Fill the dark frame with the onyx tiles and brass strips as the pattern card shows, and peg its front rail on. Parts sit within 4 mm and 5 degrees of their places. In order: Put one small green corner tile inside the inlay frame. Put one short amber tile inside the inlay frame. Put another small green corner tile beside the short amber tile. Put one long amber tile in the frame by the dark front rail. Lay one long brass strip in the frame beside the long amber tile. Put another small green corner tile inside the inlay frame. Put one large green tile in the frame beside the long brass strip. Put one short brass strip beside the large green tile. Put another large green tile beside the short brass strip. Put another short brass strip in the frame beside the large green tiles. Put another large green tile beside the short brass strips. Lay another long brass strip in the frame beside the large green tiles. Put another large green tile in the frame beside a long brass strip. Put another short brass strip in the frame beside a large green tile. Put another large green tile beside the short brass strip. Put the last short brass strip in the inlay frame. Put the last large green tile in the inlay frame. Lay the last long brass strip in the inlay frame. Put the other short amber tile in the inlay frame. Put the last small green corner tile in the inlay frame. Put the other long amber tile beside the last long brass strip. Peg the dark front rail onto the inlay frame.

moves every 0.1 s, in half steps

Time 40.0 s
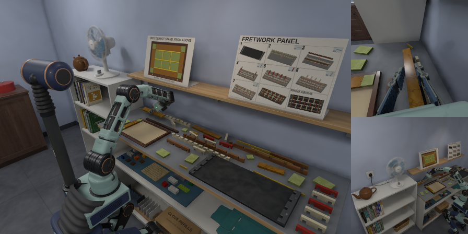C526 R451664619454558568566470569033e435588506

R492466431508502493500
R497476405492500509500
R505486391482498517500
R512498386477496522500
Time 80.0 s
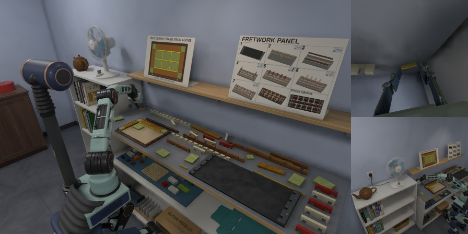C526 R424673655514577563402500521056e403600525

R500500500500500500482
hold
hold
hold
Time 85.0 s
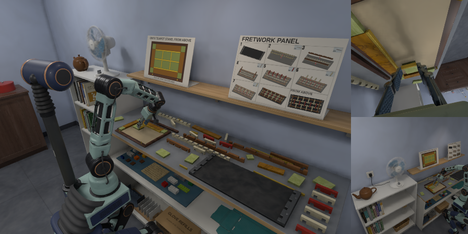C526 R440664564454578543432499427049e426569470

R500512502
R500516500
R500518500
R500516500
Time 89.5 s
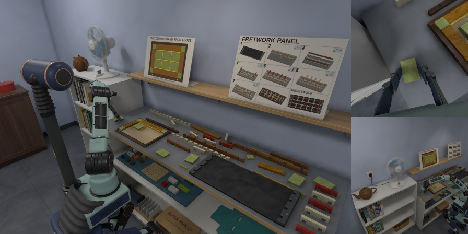C526 R384672613534592519549500413056e396595519

hold
hold
R500500500500500500482
hold
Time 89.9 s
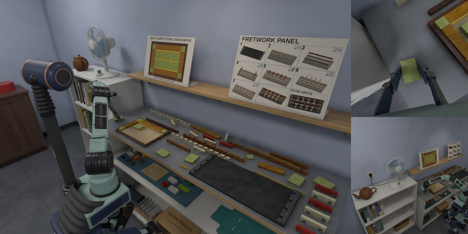C526 R384673613534592519549500413056e396595519

hold
hold
hold
hold
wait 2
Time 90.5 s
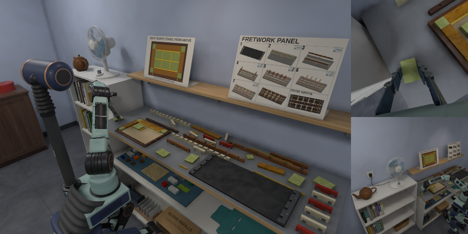C526 R384673613534592519549500413049e396595519

R500476500
R503454496500502500500
R518448483500510502500
R535458469499522504500
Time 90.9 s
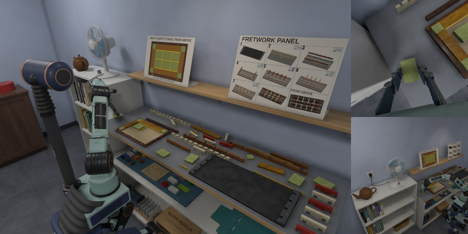C526 R386665611534592518546500411049e396593518

R555464452499532506500
R565474442497538505500
R574484438497544505500
R577492434497546504500
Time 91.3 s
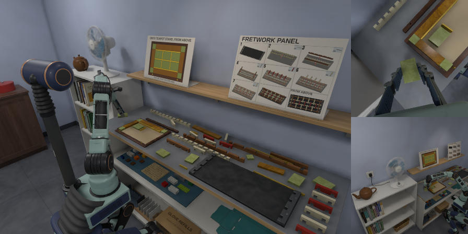C526 R399659600533594507520501402049e403585510

R575496434498546502500
R573500436498544502500
R573500436498544502500
R575498436498544500500
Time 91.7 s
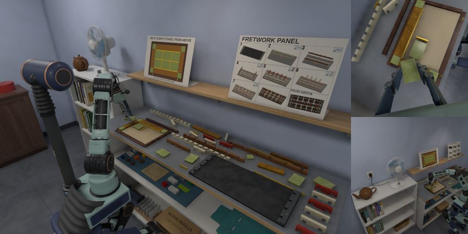C526 R416659585532595495485500401049e408579502

R572500438496544497500
R575502436497544495500
R572504438497544495500
R572508440497542495500
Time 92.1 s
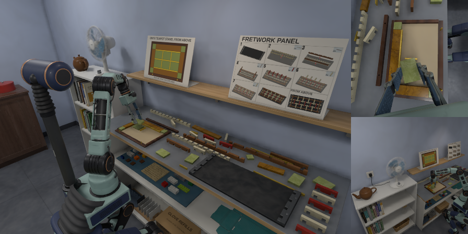C526 R432659571531594483454500411049e412575495

R565518444497538495500
R553522454497530495500
R538518467496520497500
R525512481498514498500
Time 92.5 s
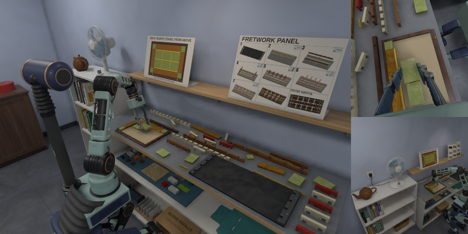C526 R444663561529592474434499425049e415575493

R512506490
hold
hold
R500500500
hold
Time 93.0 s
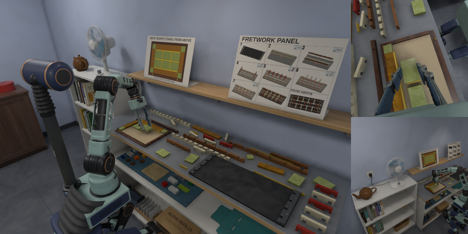C526 R445664559529592473432500427049e415575493

R500506500
R500516500
R500522500
R500520500
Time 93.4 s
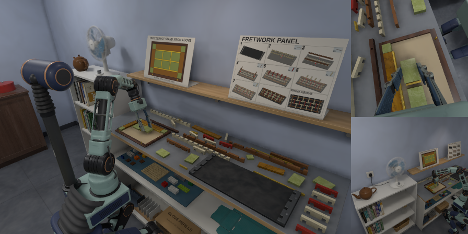C526 R445667559529592473432500427049e415575494

R497512504
R490506510
R483502515
R483500515
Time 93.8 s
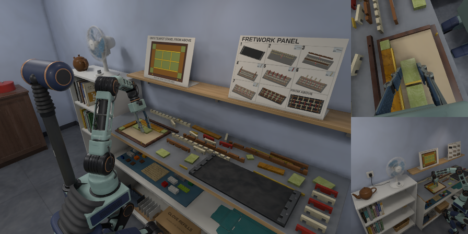C526 R444669561529592473432500427049e415576496

R485500513
R485498515
R485498515
R490500510
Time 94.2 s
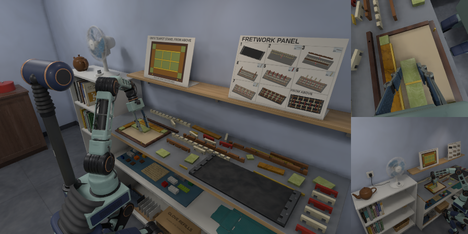C526 R440669564529592473432500427049e415577498

R495502505
R500504500
hold
hold
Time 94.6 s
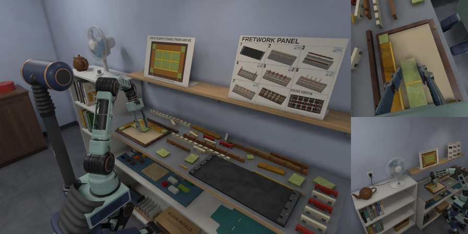C526 R439670565529592473432500427049e415578499

R500502500500500500510
R500502500500500500507
hold
hold
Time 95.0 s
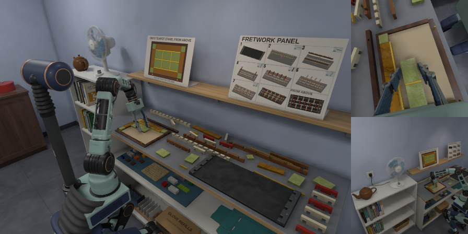C526 R439670565529592473432500427056e415578499

R500490500
R500474500
R509464504502492500500
R528464514504480499500
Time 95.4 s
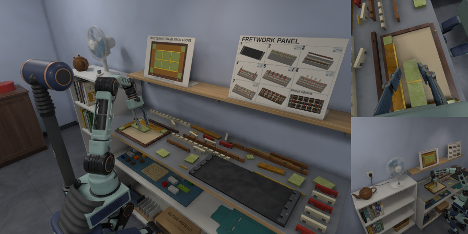C526 R441664565530592475436501424056e414577497

R546468522507466495500
R557474528510454492500
R567482532510448490500
R568490535509446486500
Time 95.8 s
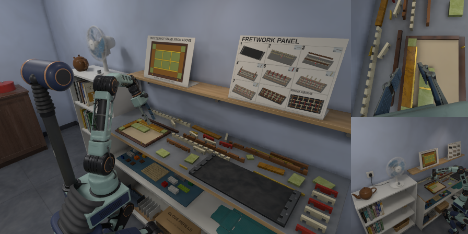C526 R454659572541591494465509407056e416574491

R568496535508448481500
R570498535506446479500
R568498535505450477500
R568500535503450474500
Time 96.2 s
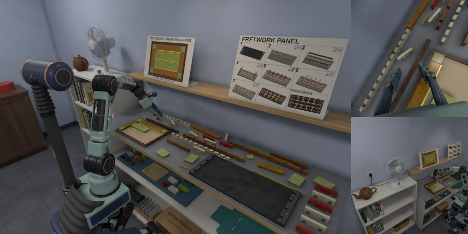C526 R470659579553583516506515401056e417572486

R570502535502450470500
R572502536501452467500
R571506540498456471500
R577510543493458476500
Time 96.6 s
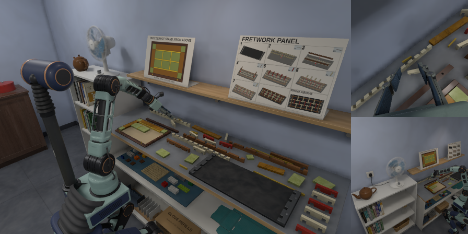C526 R486660587561572534542507410056e419572485

R574512544491462486500
R573516544488470498500
R556514536489480506500
R539510527490486508500
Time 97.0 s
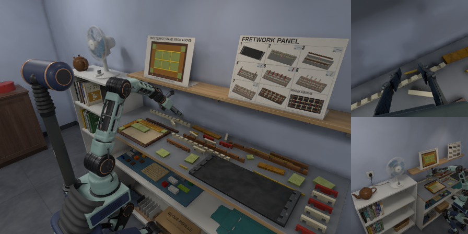C526 R499663595555574539559500419056e430577491

R521504515494492507500
hold
hold
R498500502502500500500
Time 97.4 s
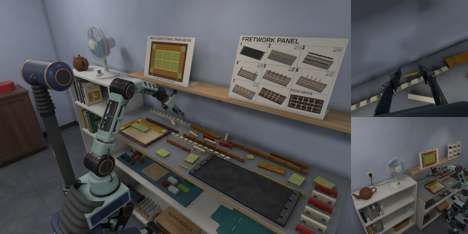C526 R502663597551577539562500421056e434579492

hold
R498504500
R494508501500498500500
R493514503500496500500
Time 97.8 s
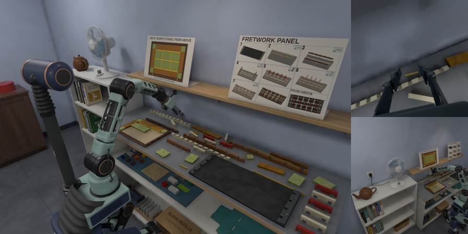C526 R501664597550577540562500422056e434579492

R496520501
R500524500
R500526500
R500524498
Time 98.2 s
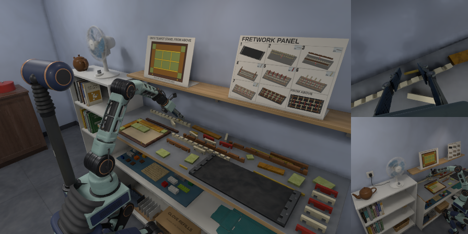C526 R500670597550577540563500422056e435580493

R500516500
R500508500
hold
hold
R500500500500500500482
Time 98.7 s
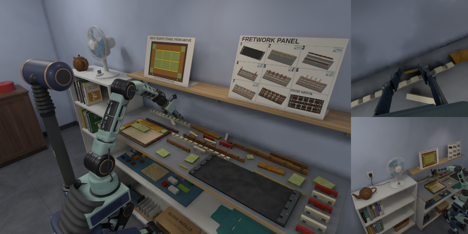C526 R500671597550577541563500422056e435580494

hold
hold
hold
hold
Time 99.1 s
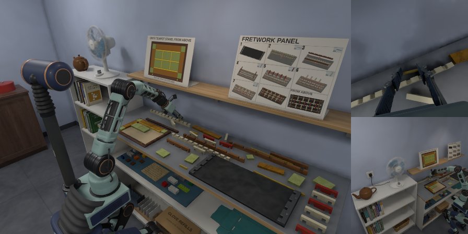C526 R501671597550577541563500422049e435580494

hold
hold
hold
R500486500
R500472500
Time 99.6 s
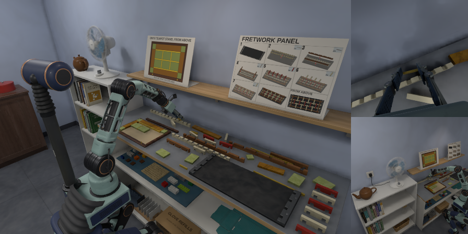C526 R500669597550577541563500422049e435580494

R500462500
R498464498502502500500
R485470485509508494500
R467478471517514487500
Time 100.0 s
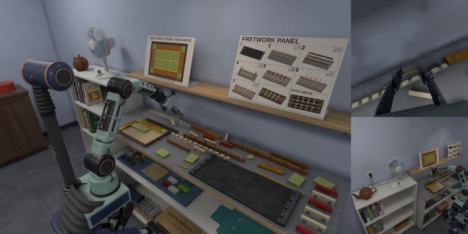C526 R499663596552575542561502421049e432577490

R452478457519522490500
R445476452515528499500
R444480454506536509500
R448490456498542520500
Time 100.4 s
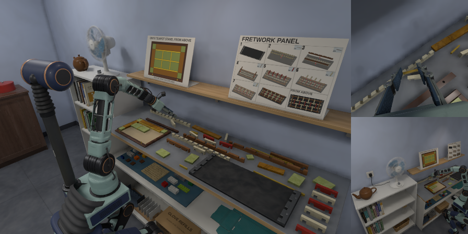C526 R486658585562570535540510409049e419571484

R445498458493546523500
R445502458494546521500
R443502459492546519500
R443502459492548517500
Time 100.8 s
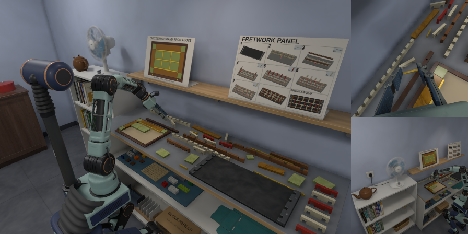C526 R474657576559580511506510401049e416571486

R443504459491548512500
R444504457490550508500e484514536
R444504457491550506500
R445504460489548504500
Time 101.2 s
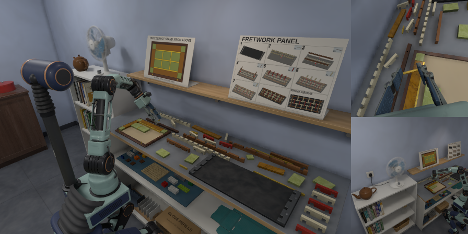C526 R462658567555583486469504405049e413574492

R445508458488550499500
R447512460489548496500
R451520463491542494500
R459524471493534494500
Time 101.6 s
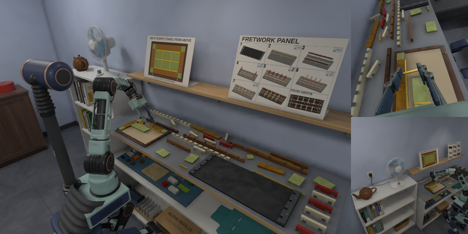C526 R451661559549579463440500420049e411578499

R470522479493526494500
R482514486495518495500
R491506492
R496502497
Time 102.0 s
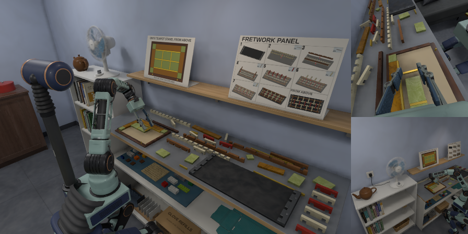C526 R448663557548576456432500427049e410580504

hold
R500500500
R500502500
R500512500
R500522500
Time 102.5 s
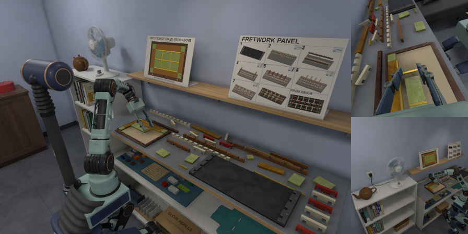C526 R448665556547576456432500427049e410580504

R500522500
R500518500
R500512500
R500508500
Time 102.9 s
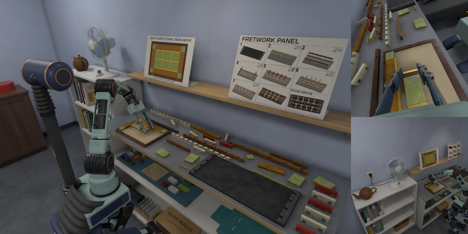C526 R448669556547576456432500427049e410581505

hold
hold
R500504500500500502510
R500504500500500502507
hold
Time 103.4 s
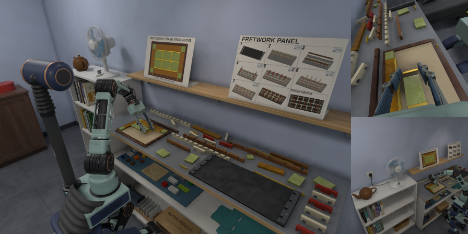C526 R448669556547576455432499427056e411582505

hold
R500492500
R500480500
R510470490506506499500
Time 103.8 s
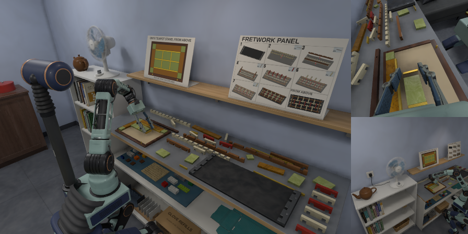C526 R448667556547576455432499427056e410581505

R529464471513514499500
R549464451520522500500
R563472435526530501500
R571482427530536502500
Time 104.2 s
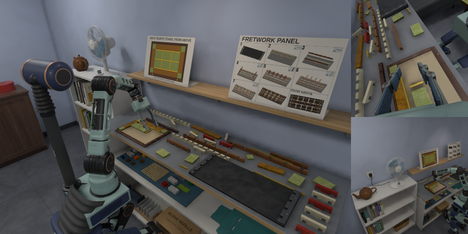C526 R458660546540582460421509439056e413573491

R573492425528538502500
R573496425528540502500
R573498425526540503500
R575498426526542503500
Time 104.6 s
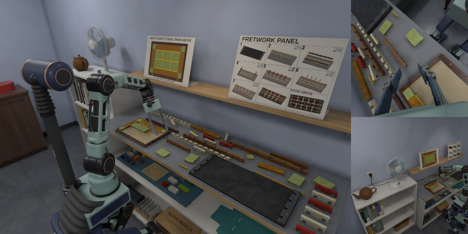C526 R474658530528591469407518469056e415568476

R573500425523542505500
R573500423522542505500
R573502425521542506500
R574502421521544506500
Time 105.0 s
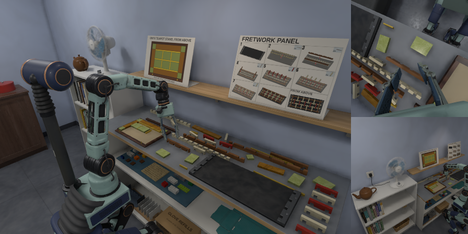C526 R490659513515596479401516504056e418567468

R570502421521542506500
R565504422520542504500
R569506416519544506500
R563512423517542506500
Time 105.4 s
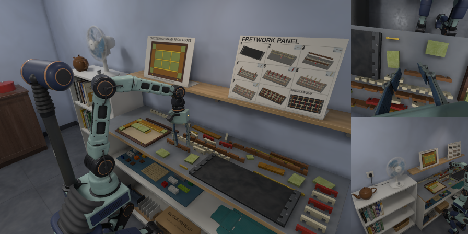C526 R505660495505599491408508538056e423567466

R555522432515536505500
R542526447511528504500
R531520461505520503500
R517512479502512502500
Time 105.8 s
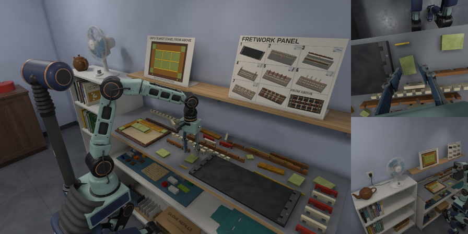C526 R515664482500600499419500558056e431569467

hold
hold
hold
hold
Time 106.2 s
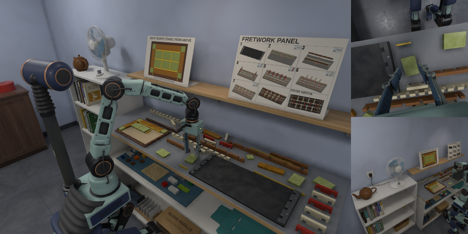C526 R516665481499600499420500560056e432570467

R499514504500498498500
R497530505
R497532504
R500528502
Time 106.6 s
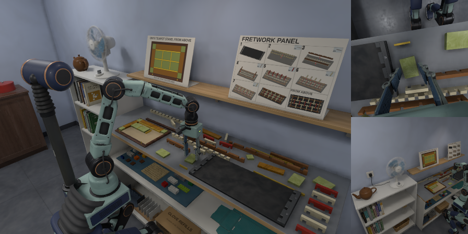C526 R515670482500600499420500559056e433570468

R500520500
R500512500
R500504500
hold
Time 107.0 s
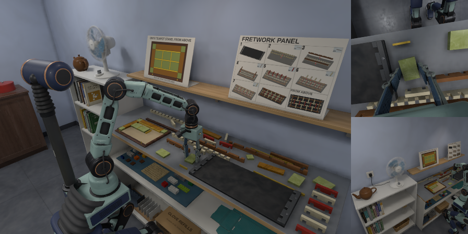C526 R515673482500600499420500559056e434570468

R500500500500500500482
R500500500
hold
hold
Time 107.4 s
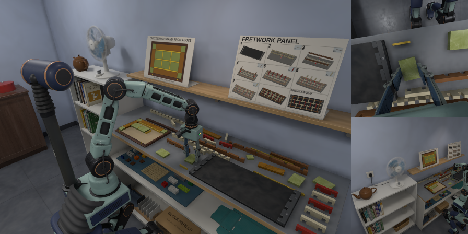C526 R515673482500600499420500559049e433570468

hold
hold
R500476500
R497456504500498500500
